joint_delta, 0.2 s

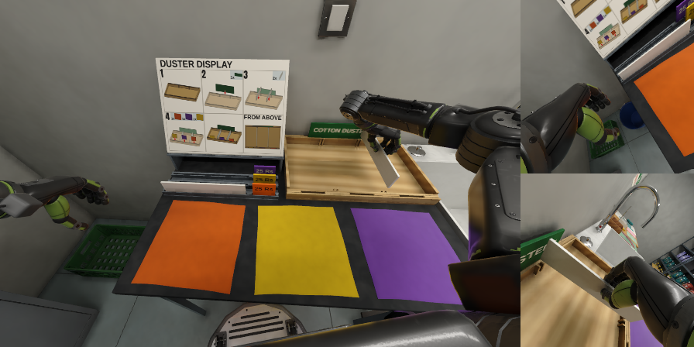R joints 100 45 -115 69 59 -103 117, 540 -496 100, -7 -23 -97, -12 -96 24, 2, tips 15 42 122, 21 59 126, 3 58 126, -12 64 122, -28 66 109. L joints 72 97 -64 132 80 -61 29, 373 344 142, 0 0 -100, -98 19 0, 50, tips 15 -14 125, 21 -79 125, 4 -79 125, -12 -80 122, -27 -82 109. Torso joints 398. Base. Head -8 47. Camera 101 -11 509, 68 -10 -73, -14 -99 0

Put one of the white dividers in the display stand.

R489490499477506500480498t500507498i500495498m501496498l500500500 L500500500500500500500501t500500500i500500500m500501500r500500500l500500500 B500500500
